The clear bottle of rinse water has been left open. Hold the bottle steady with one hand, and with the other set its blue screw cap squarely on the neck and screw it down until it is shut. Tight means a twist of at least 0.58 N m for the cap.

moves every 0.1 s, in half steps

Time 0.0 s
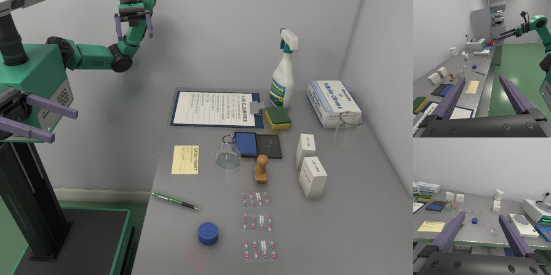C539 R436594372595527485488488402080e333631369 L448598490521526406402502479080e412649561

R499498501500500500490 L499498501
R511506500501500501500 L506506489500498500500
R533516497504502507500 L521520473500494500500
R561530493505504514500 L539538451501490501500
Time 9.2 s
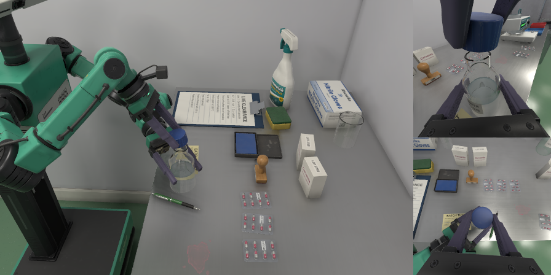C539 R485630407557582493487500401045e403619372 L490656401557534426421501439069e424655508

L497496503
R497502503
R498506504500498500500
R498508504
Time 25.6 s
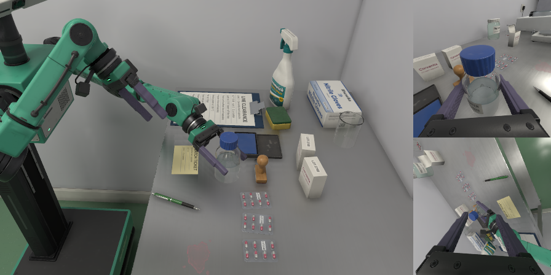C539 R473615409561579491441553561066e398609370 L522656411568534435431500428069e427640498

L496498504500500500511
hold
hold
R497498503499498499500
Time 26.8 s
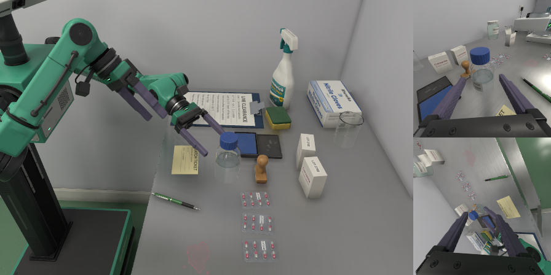C539 R472615409561579491441553561066e398609370 L508648424568537437431501427080e428650517

L459468538516502521500
L469474528515500519500
L478480517512500513500
L487488509
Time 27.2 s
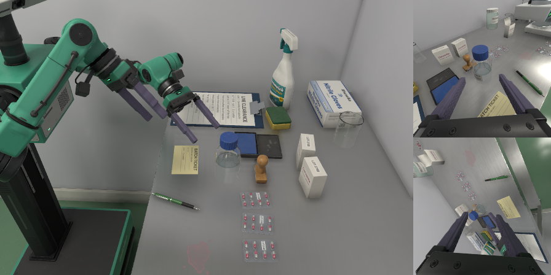C539 R473615409561579491441553561066e398609370 L502643430562551441431500428080e430645520

hold
hold
hold
hold
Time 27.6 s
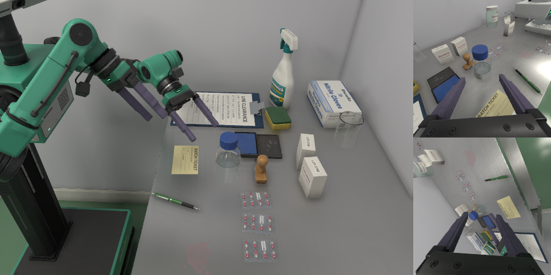C539 R473615409561579491441553561066e398609370 L502643430562552441431500428080e430644520

hold
hold
hold
hold
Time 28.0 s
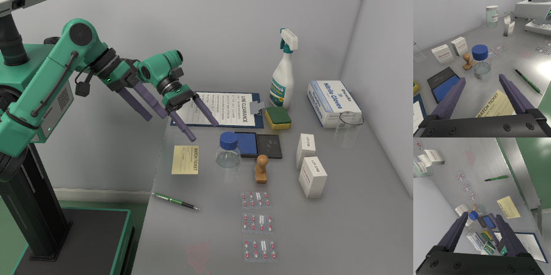C539 R473615409561579491441553561066e398609370 L502643430562552441431500428080e430644520

done
